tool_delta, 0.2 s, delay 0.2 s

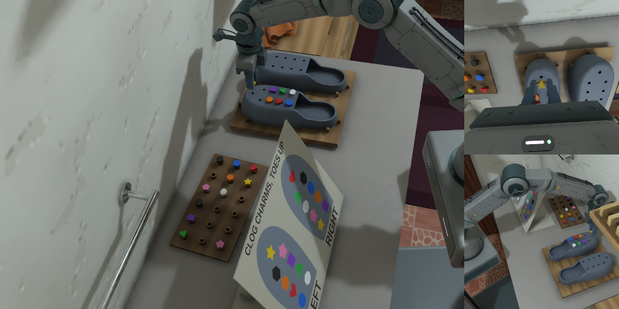R -39 1138 1194, 0 100 0, 29 0 96, 21. Base. Camera 1272, -6 77 63, 100 8 0

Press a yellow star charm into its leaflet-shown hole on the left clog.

R501499527500500500490 B500500500
